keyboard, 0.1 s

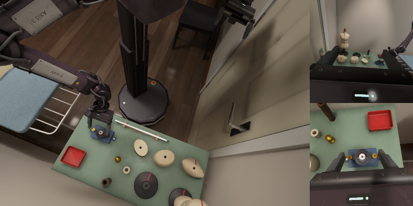R -219 775 180, -20 79 -58, -94 1 34, 85. L 326 402 495, -45 7 -89, -89 -10 44, 110. Base. Camera 886, 7 92 39, 100 -8 0

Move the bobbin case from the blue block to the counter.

R> f3 s1 x40
